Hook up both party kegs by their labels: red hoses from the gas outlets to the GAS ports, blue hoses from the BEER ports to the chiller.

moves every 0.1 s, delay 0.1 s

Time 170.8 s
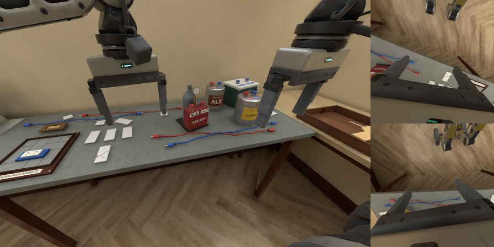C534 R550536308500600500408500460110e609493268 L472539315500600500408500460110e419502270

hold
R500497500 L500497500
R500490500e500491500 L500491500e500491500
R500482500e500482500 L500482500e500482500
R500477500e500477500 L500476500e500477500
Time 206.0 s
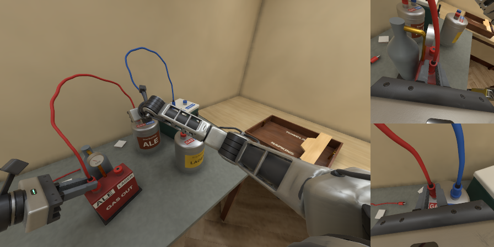C534 R441577382441551562573500569017e537568318 L433588304552551569580499440017e372535206

hold
R501499499
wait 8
R500499499500500500514 L500499499500500500514
hold
hold
R501503500
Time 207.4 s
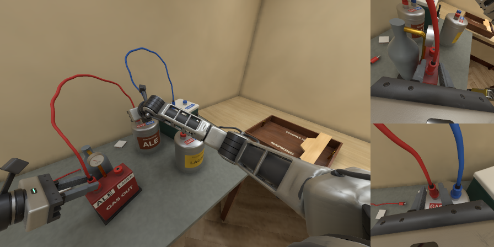C534 R441577382441551562573500569031e536568318 L433587304552551569580499440031e372535206

R504499497500501500500 L499500498500500500500
R512492488500502501500 L496496495501500500500
R522487479498504501500 L493493491
R532488474494509500500 L492493488501501500500
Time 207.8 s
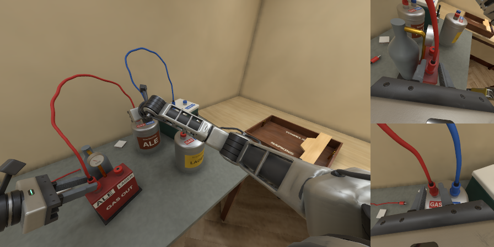C534 R443575380442551563574500568031e539569318 L432587303552550569580500440031e372535204

R539490472491515499500 L490494486
R542493473487520498500e515493505 L488494485500501500500
R542494475485523498500e514480511 L485494484499502501503
R542495478485524498500e512475512 L483493483499503501500
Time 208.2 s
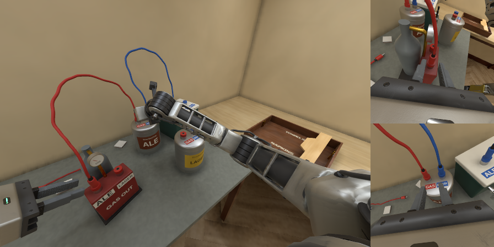C534 R456571369452557566583506555031e547570318 L428584298553550569579500439031e373536195

R541497479485524498500e510476510 L480492483499504501506
R541498479484524497500e509477509 L477492485499506501500
R541498481484524497500e509477508 L477494491499508501504
R540499482484524498500e511477507 L479496500498510502500
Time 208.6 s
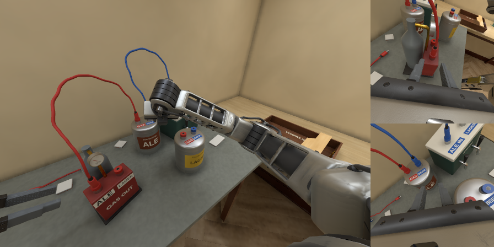C534 R476569359480574564598513516031e552560323 L419581290556552565575500434040e376536186

R541500484484524498500e513480505 L484499509497511502500
R542502486484524498500e519475504 L491502517498509502500
R540502488485523498500e524468503 L497504520499507502500
R538502489486522498500e525468501 L499505518499506502500
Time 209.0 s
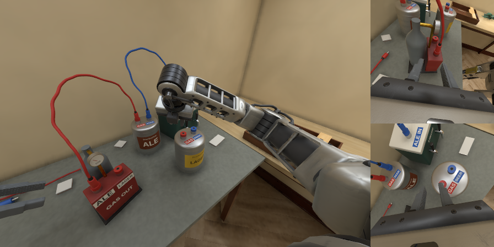C534 R494569351501587548597510479031e559550325 L412580293564555554565500424044e374535193

R533502490487519498500e521476499 L499505515499505501500
R526501492489515499500e516483498 L499504513499504501500
R518500495493511499500e510491498 L500502510499503501500
Re504495499
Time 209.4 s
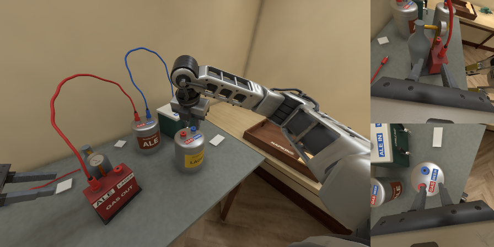C534 R508569347514594529587502451031e568539324 L411581300567557548559500419044e372535203

hold
hold
R500500500
B498500502
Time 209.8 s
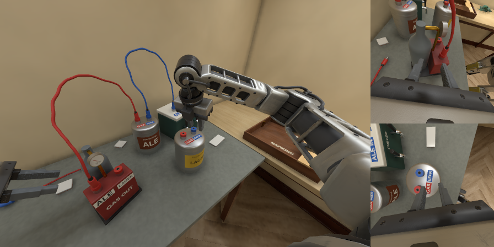C534 R510570346516595526585500447031e570539324 L412582301567557547557500418044e372535205

B491500507
B480500516
B469499525
L500499498 B459499533
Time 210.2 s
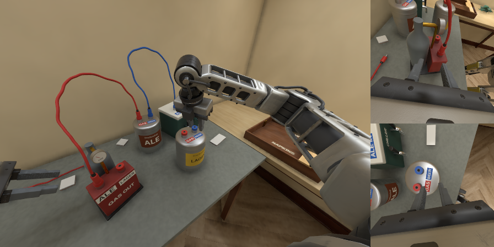C534 R510570346516595526585500448031e570539323 L412582301567557547558500418044e372535204

R499499499 B450498540
L499500499 B443498546
L500499498 B438497551
B435497553
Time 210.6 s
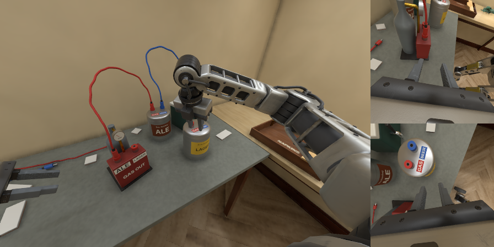C534 R510570346516595526585500448031e569539324 L411582301567557547558500418044e372535205

B433496554
L500500500 B434497554
B436497552
B441497548
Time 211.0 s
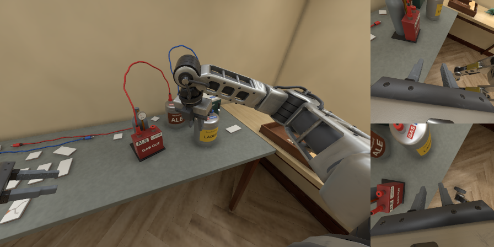C534 R510570347516595526585500448031e569539324 L411582301567557547558500418044e372535205

B447497543
B454498538
B463499530
R500501501 B474500522
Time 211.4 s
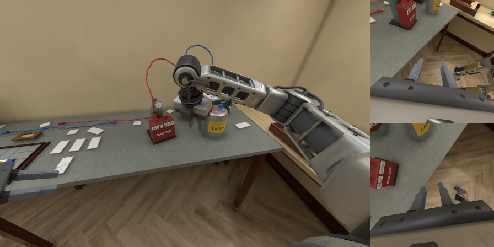C534 R510569347516595527585500448031e569539325 L411582301567557547558500418044e372535205

L501501502 B485500513
R501501502 L501501503 B495500506
B500500509
B501500520
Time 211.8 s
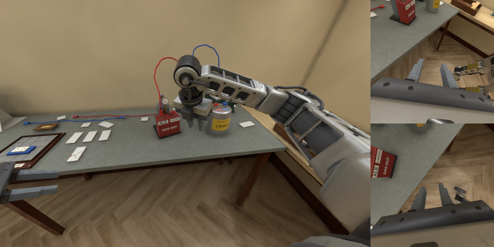C534 R510570347516595527585500448031e569539324 L411582301567557547558500418044e372535205

L499500499 B500500535
R498500499 B499500547
L499500499 B499500557
R499500500 B500500565
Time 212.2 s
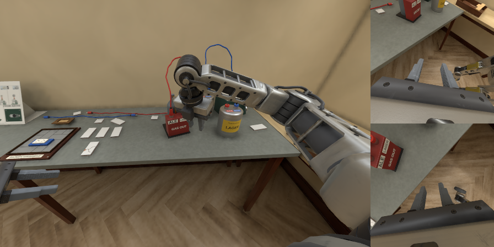C534 R510570347516595526585500448031e569539324 L411582301567557547558500418044e372535205

L499500499500499500500 B500500571
B500500575
B500500575
B500500573
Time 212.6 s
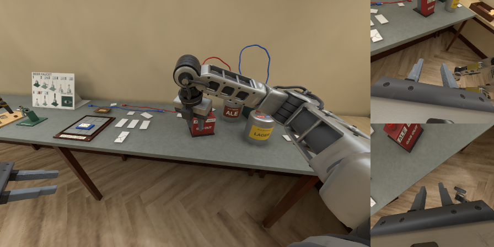C534 R510570347516595526585500448031e566539326 L411582301566557548558500419044e373535200

B500500569
R500500500 B500500563
B500500554
L501500501 B500500543
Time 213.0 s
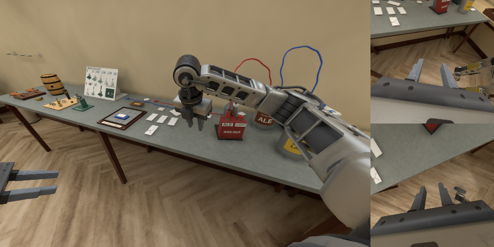C534 R510570347516595526585500448031e569539324 L411582301566557548558500419044e372535204

R501500500 B500500531
B500500518
R501500500 L501500501500501500500 B501500506
R502500500 B506500500
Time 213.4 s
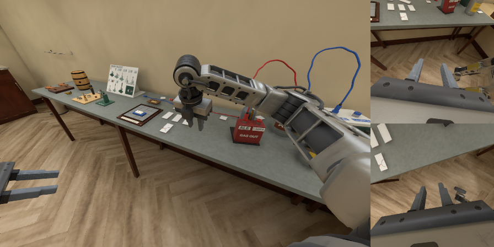C534 R510570347516595526585500448031e569539324 L411582301567557548558500419044e372535204

B514500499
B523500501
B532500501
R499501501 B539500501
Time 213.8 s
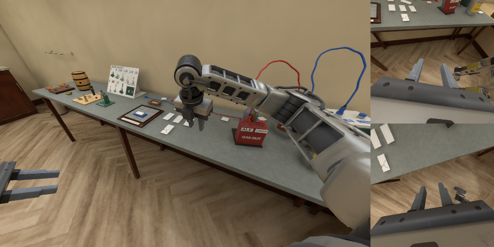C534 R510569347516595527585500448031e570539324 L411582301567557547558500418044e372535205

B546500501
B552500501
B558500501
B562501501
